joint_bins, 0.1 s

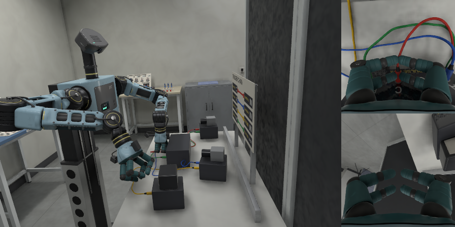R joints 33 98 -45 127 55 -61 -30, 461 -435 1042, 52 -25 -82, 30 95 -10, 8, tips 19 -12 109, 19 12 109, -19 12 109, -19 -12 109. L joints 63 34 -91 111 65 -85 -6, 362 76 887, -4 1 -100, -8 100 1, 0, tips 19 7 108, 19 -6 109, -19 -9 107, -19 9 107. Torso joints 778. Base. Camera 728 -1037 1434, -25 93 -26, 97 24 -8

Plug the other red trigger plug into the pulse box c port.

128 128 128 128 128 128 128 18 128 128 128 128 128 128 128 128 128 128 128 128 130 130 130 131 131 125 129 36 128 130 128 128 126 128 128 126 129 128 130 129 128 128 128 128
